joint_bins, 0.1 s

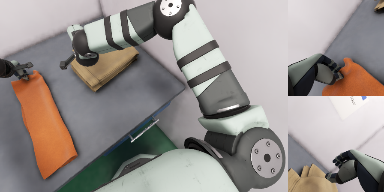R joints 115 4 59 86 48 49 -14, 669 6 971, 64 1 -77, 77 2 64, 33, tips 13 16 105, 17 62 105, 3 62 105, -10 63 103. L joints 93 32 85 55 55 17 -61, 698 279 849, 4 0 -100, -98 -17 -4, 3, tips 11 -28 104, 18 -44 105, 3 -43 106, -11 -40 103. Torso joints 643. Base. Head -26 60. Camera 116 -28 1359, 44 -22 -87, -44 -90 0

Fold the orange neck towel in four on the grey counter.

128 128 128 128 128 128 128 105 128 128 128 128 128 128 128 128 128 128 128 128 129 132 128 136 128 132 131 0 128 128 128 128 128 128 128 128 128 128 128 128 128 128 128 128 128 128
